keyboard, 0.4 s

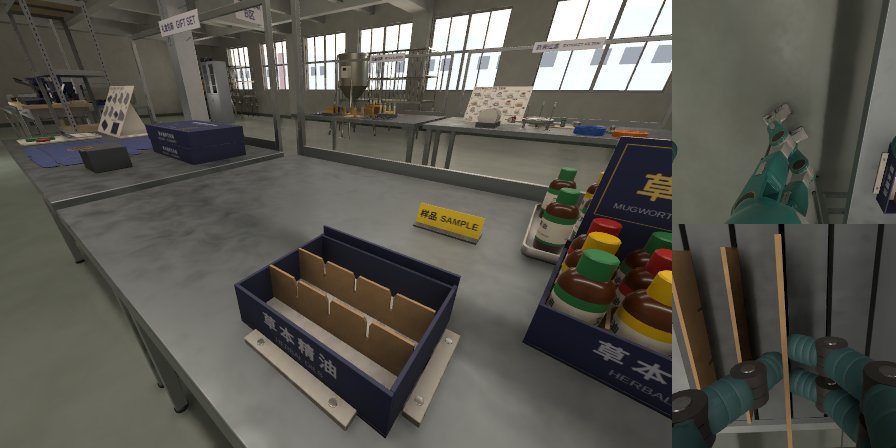R 643 159 98, 1 100 -1, 62 0 78, 0, tips 0 -7 145, 12 8 146, -12 8 146. L -459 -138 140, 0 100 0, 64 0 77, 126, tips 0 75 145, 12 -74 147, -12 -74 147. Base. Head 6 27. Camera 251, 0 45 89, 100 0 0

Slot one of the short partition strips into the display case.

R> a47 r71 w10 i1 q6
